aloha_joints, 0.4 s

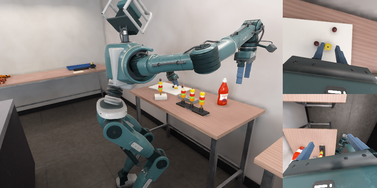R joints 109 64 -91 85 97 -107 82, 468 -408 307, 0 0 -100, -87 -50 0, 110. L joints 77 63 -99 99 -128 55 66, 539 363 57, 48 12 -87, 25 -97 0, 36. Torso joints 305. Base. Camera -161 -979 518, 24 91 -34, 96 -28 -6
[1.351, 1.097, -1.732, 1.725, -2.233, 0.962, 1.150, 0.33, 1.898, 1.120, -1.585, 1.491, 1.697, -1.861, 1.439, 1.00, 0.305, 0.000, 0.000, 0.000]

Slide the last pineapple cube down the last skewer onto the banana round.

[1.340, 1.103, -1.732, 1.718, -2.246, 0.941, 1.150, 0.33, 1.898, 1.120, -1.585, 1.491, 1.697, -1.861, 1.439, 1.00, 0.305, 0.000, 0.000, 0.000]
